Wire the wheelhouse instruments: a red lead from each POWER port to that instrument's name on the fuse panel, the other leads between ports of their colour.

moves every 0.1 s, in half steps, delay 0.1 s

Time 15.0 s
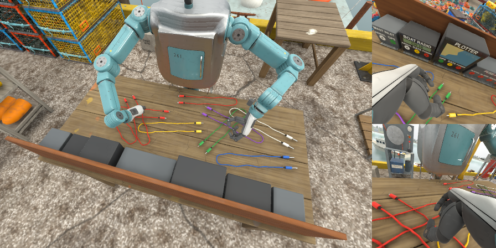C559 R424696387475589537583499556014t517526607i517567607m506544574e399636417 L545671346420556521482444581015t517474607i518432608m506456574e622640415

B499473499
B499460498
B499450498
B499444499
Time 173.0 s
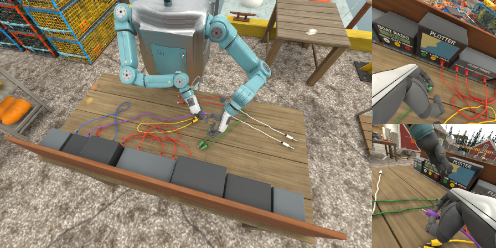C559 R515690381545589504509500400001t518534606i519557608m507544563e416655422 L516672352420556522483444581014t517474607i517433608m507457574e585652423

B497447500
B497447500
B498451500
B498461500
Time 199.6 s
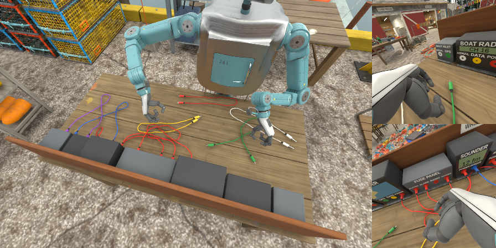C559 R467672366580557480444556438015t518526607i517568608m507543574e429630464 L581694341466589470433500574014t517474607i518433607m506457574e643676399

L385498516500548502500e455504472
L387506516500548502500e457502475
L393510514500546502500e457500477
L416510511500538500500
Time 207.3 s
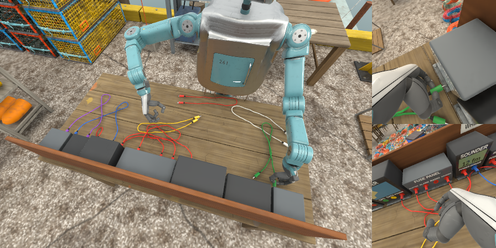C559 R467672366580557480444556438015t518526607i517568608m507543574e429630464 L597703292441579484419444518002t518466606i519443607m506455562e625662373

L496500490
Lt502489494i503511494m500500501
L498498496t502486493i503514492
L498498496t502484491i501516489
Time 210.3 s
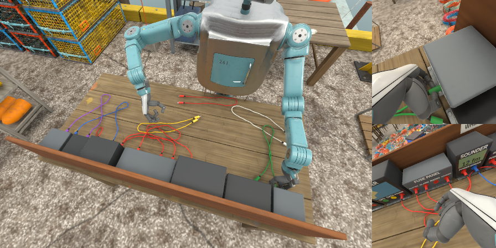C559 R467672366580557479444556438015t518526607i517568608m507543574e429630464 L595703287441578478419444518003t515465605i518441609m506455562e623662373

L498500500t500502499i500499499
L500494504t500505501i500496499m500500501
L502482512t501509502i499492499m500501505
L505466524500500498500t502506501i499492499m500501506
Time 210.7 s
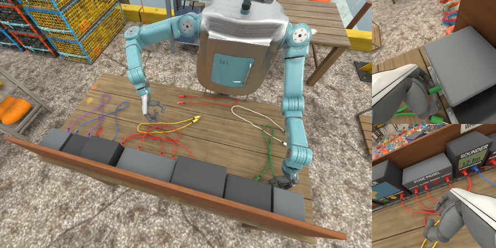C559 R467672366580557480444556438015t518526607i517568608m507543574e429630464 L596701288441578478419444518010t515470606i518436608m506455564e624662373

L507458536498504496500i499493499m500500506
L505462544492514486500i500498500m500500506
L500476548487526476500t501500500i500501500m500500505
L496492546479536465500i500503501m500501504e543520533
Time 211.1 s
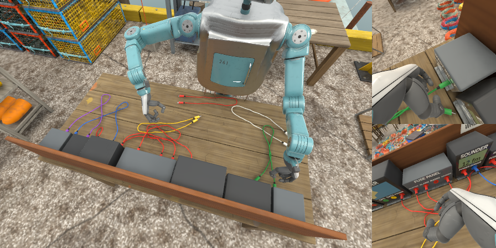C559 R467672366580557480445556438015t518526607i517568608m507543574e429630464 L597693298449583479416457533015t517474606i517431607m506456572e629666378

L493504544473544461500e553520538
L491510544467548461500
L491510542465548465500
L493508534471540475500
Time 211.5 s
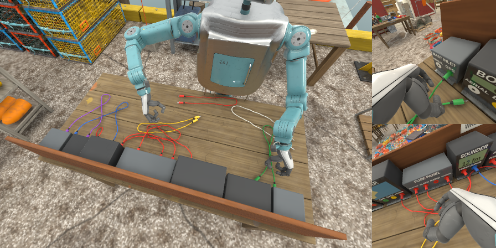C559 R467672366580557480445556438015t518526607i517568608m507543574e429630464 L596695306464589474423488563014t517474606i517432608m506457574e641670387

L495506524478528485500
L498504512488514494500
hold
hold
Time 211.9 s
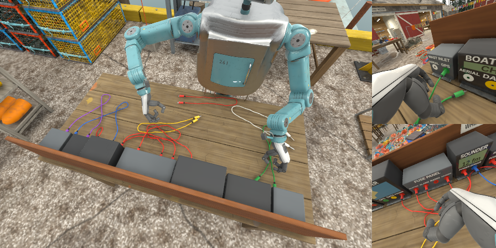C559 R467672366580557480445556438015t518526607i517568608m507543574e429630464 L595696309467589469432500573014t517474606i517432608m506457574e646671392

L500500498
L500500498500500500500
L502500496500506500500
L504500492500518500500
L511500484500534500500
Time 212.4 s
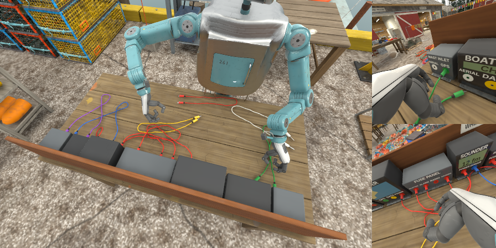C559 R467672366580557480445556438015t518526607i517568608m507543574e429630464 L595696308465589471436500577014t517474606i517432608m506457574e648670392

L515500474500550500500
L515500472500552500500
L513498478500542500500e542460487
L508498486500526502500
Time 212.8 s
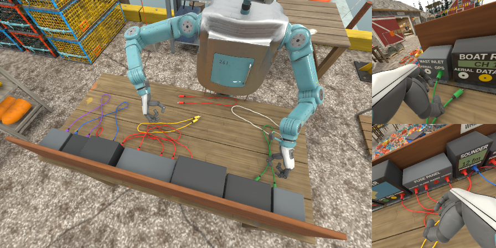C559 R467672366580557479445556438015t518526607i517568608m507543574e429630464 L598696304458589483462500593014t517474606i517433608m506457574e658663390

L502498494500512502500
hold
L500500500
hold
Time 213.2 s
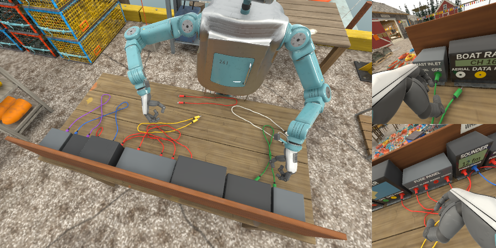C559 R467672366580557480445556438015t518526607i517568608m507543574e429630464 L598696303456589487470500596014t517474606i517433608m506457574e659661390

L500502500
L490512498
L478526493
L462544491
L452558488
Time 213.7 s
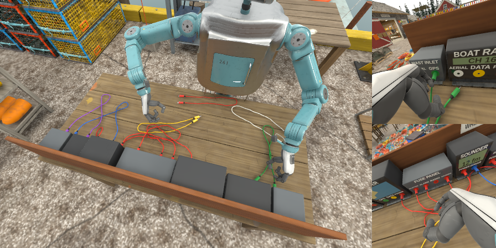C559 R467672366580557480444556438015t518526607i517568608m507543574e429630464 L594701302456589487470500596014t517474606i517433608m506457574e655664389

L454558488
L464550491
L468552491504500500500
L472550491i499496500m499500500
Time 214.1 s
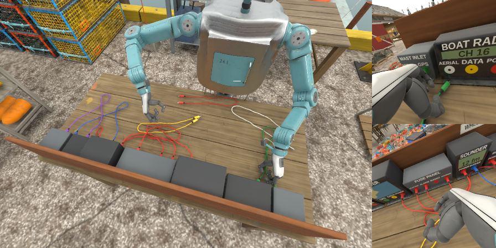C559 R467672367580557479444556438015t518526607i517568608m507543574e429630464 L586711301457589485469502595014t517474606i517433608m507457574e646669388

L484520489i500498500
L492502498i500499500
Lt500501501
Li500501500
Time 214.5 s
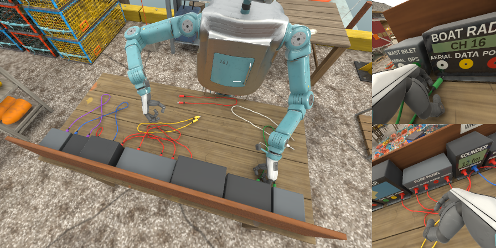C559 R467672366580557479444556438015t518526607i517568608m507543574e429630464 L584713299457589486470500595014t517473606i517432607m506456574e643669387

hold
hold
hold
L506492502t500501501
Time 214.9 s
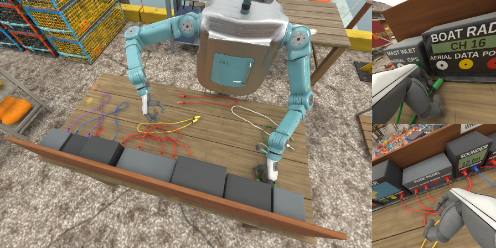C559 R467672366580557479444556438015t518526607i517568608m507543574e429630464 L584713299457589486470500595014t517473606i517432607m506456574e643669387

L514476504
L538448511e548478504
L561428518
L567430518
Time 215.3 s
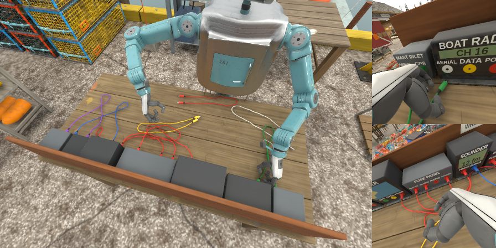C559 R466672366580557479445556438015t518526607i517568608m507543574e429630464 L591704301457589486470500595015t517474607i517433607m506457574e652665388

L557446516t500500499
L530470511
hold
hold
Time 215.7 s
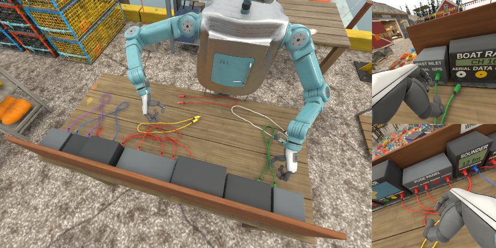C559 R467672366580557480445556438015t518526607i517568608m507543574e429630464 L598696304457589486470500595015t517474606i517433607m506456574e659661390

hold
hold
L526494493500488498500
L557490486502474496500
L591488479504460492500
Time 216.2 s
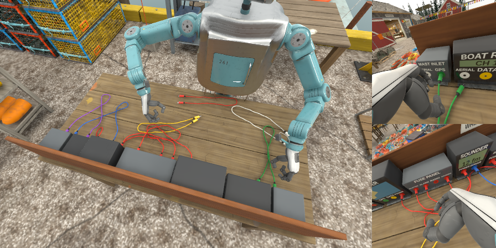C559 R467672366580557480445556438015t518526607i517568608m507543574e429630464 L604695302459590483461500592015t517474606i517433607m506456574e660661390

L617490472504448490500
L627498468506440490500e508488492
L625506470506440490500
L603510475506452492500
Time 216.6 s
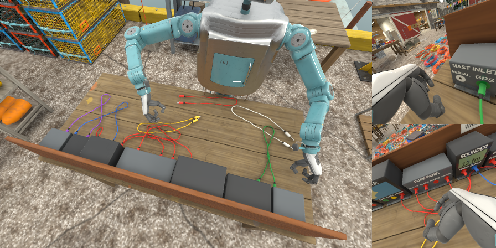C559 R467672366580557480444556438015t518526607i517568608m507543574e429630464 L630694296474593473428500569015t517474606i517433607m506456574e662659389

L573512482504466496500
L538508489502482498500
hold
hold
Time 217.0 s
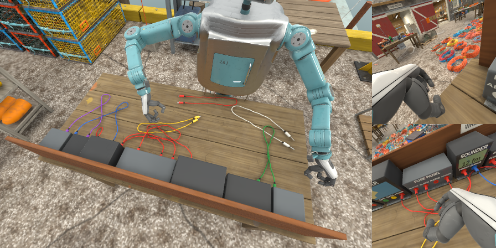C559 R467672366580557480444556438015t518526607i517568608m507543574e429630464 L640696293480594472418500557015t517474606i517433607m506456574e661658388

L498500502500500498500
hold
hold
B499496500
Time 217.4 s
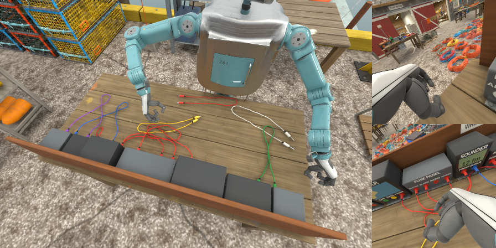C559 R467672366580557480444556438015t518526607i517568608m507543574e429630464 L640696293481594472418500557015t517474606i517433607m506456574e660659388

B495486500
B491473500
B487461500
B483452500
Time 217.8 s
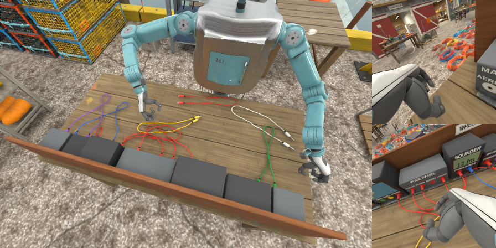C559 R457672372580557480444556438015t518526607i517568608m507543574e419630470 L631696299480594472418500557015t517474606i517433607m506456574e651659394

B481447501
B482447501
L500500500 B483451500
B486458500
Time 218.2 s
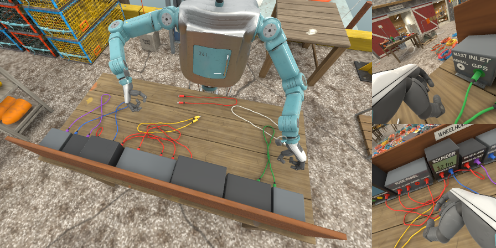C559 R436672386580557480445556438015t518526607i517568608m507543574e399630484 L610696314481594472418500557015t517474606i517433607m506456574e631659408

B489469500
B494483500
hold
hold
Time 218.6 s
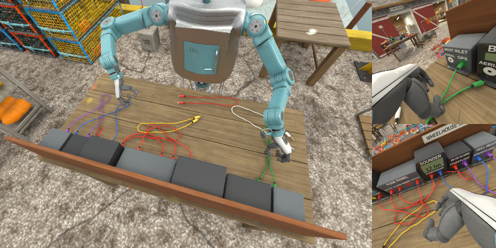C559 R429672391580557480445556438015t518526607i517568608m507543574e391630489 L602696319481594472418500557015t517474606i517433607m506456574e622659413

hold
hold
hold
hold
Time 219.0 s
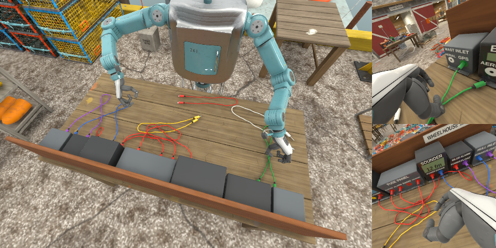C559 R429672391580557480445556438015t518526607i517568608m507543574e391630489 L603696319481594472418500557015t517474606i517433607m506456574e623659413

hold
hold
L492510490t500499500i500501500
L483522477t500498500i500502500
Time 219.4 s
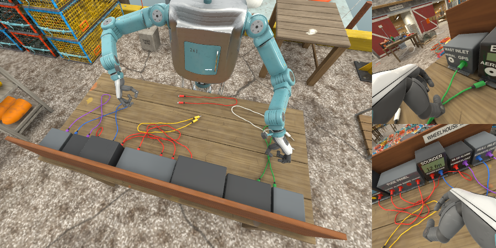C559 R429672391580557480445556438015t518526607i517568608m507543574e391630489 L602698317481594472418500557014t517474606i517433608m506456574e622659412

L471536463t501490497i502509496m500500498
L464546455t500498500i500501500m501500500
L466548455500502500500t500492497i501508497m500500498
L473546463t500503502i499497502m500500501
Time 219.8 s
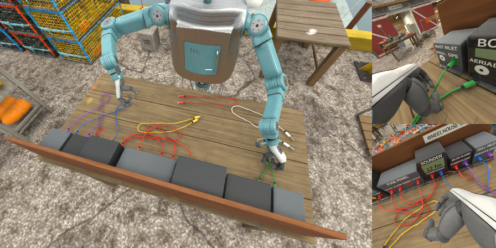C559 R429672391580557480445556438015t518526607i517568608m507543574e391630489 L596706309480594473418500558006t518468605i518438606m507456573e611661406

L483538475t500498500i500504500m499500500
L488530488t500504502i499495503m500500501
L494520494i499496502m500500501
L496514498i499495502
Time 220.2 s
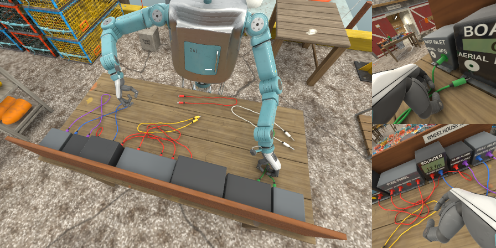C559 R429672391580557480445556438015t518526607i517568608m507543574e391630489 L593712305480594472418500558009t518470606i518436608m506457574e605661403

L500510500i499497501
hold
hold
Lt500495500i500504501
hold
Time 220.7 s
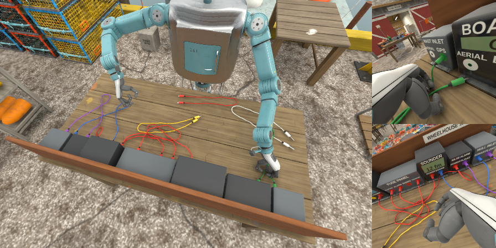C559 R429672391580557480445556438015t518526607i517568608m507543574e391630489 L593712305481594472418501558009t518470606i518435607m506457574e605661403

hold
Li500499500
Li500499500
Lt500499500
Lt500498500
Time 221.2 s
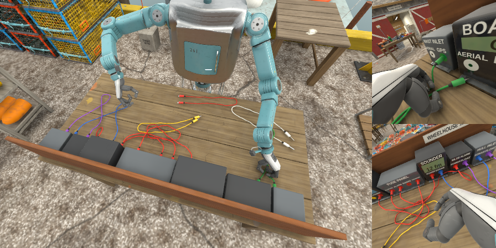C559 R429672391580557480445556438015t518526607i517568608m507543574e391630489 L593712305481594472418501558002t518464606i518437607m506457574e605661403

Lt500498500
Lt500498500
hold
Lt500499500
hold
Lt500499500
Lt500499500
Lt500499500
Lt500499500
hold
Lt500499500
Lt500502499i500501500
Lt501494495i501508496m500500498
Lt500499500i500504501m499500500
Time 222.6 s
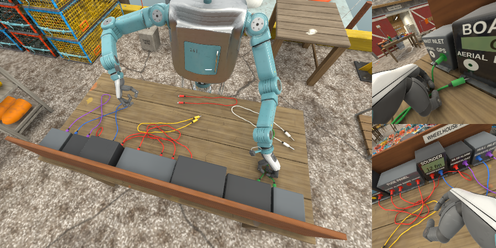C559 R429672391580557480445556438015t518526607i517568608m507543574e391630489 L593712305481594472418501558000t518461605i518438606m506457574e605661403

Lm500500501
Li500502503m500500501
Lt499500501i500503501
Lt499497500i500504500
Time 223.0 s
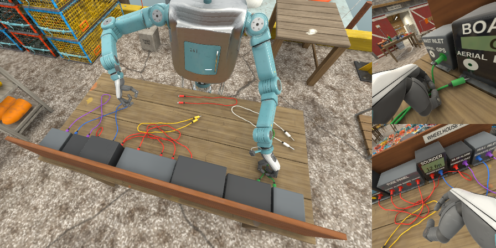C559 R429672391580557480445556438015t518526607i517568608m507543574e391630489 L593712305481594472418501558000t518460606i518442608m506457574e605661403

Li501505500
Lt500496500
Li500499500
Lt500496500
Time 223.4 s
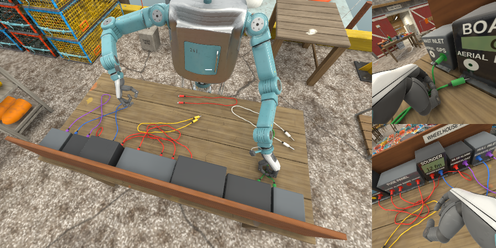C559 R429672391580557480445556438015t518526607i517568608m507543574e391630489 L593712305481594472418501558000t518458607i519444608m506457574e605661403

Lt500495499
Lt502492494i502511495m500500498
Lt504484487i504519488m500500497
Lt505479481i505524483m500500497
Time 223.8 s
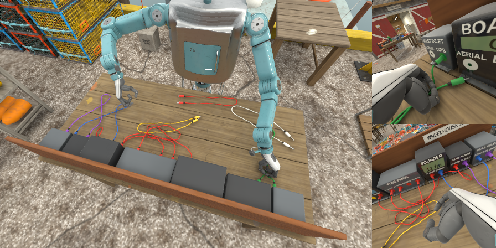C559 R429672391580557480445556438015t518526607i517568608m507543574e391630489 L593712305481594472418501558000t518456607i520443608m506457573e605662403

Lt504478481m500500497
L500502502i505523483m500500497
L500496504m500500497
L500490502m500500497
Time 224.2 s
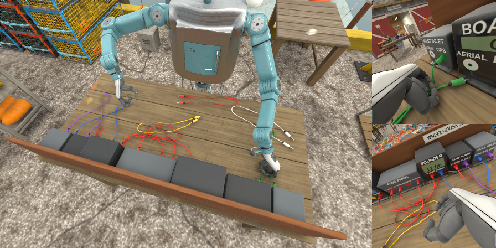C559 R429672391580557480445556438015t518526607i517568608m507543574e391630489 L593712305481594472418500558000t517456607i519443608m506456569e605661403

L500486502t505477481m500500497
L500486500m500500497
Li506524482m500500497
Lt505477480
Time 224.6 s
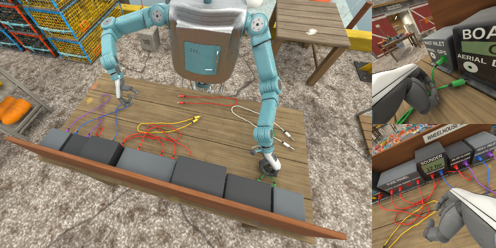C559 R429672391580557480445556438015t518526607i517568608m507543574e391630489 L593710306480594472418500558000t517456607i519444609m506456565e606661403

Lm500499498
Lt505476479
L502498500t505476480
L506492508t503484486i504517487m500500502
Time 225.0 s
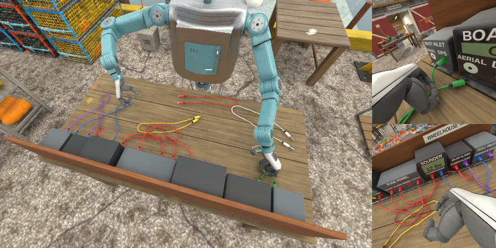C559 R429672391580557480445556438015t518526607i517568608m507543574e391630489 L593709306480594472418500558000t517457607i518444609m506455563e606661403

L511484516t501500497i501503495m500501507
L519472527t500513499i499493499m500501509
L527460537t500514500i499490500e551494526
L529456541t500514501i499490501m500500505e555490528
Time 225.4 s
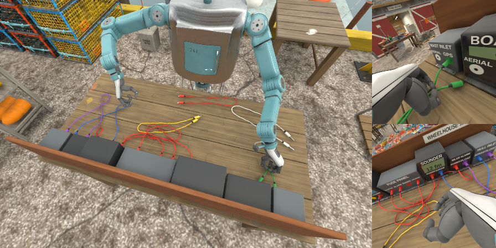C559 R429672391580557480445556438015t518526607i517568608m507543574e391630489 L598702312481594472418500558006t517468606i518437608m506457572e613661407

L527460539t500506500i499496500e549488528
L521468531t500501500
L515476523i500501500
L508488512
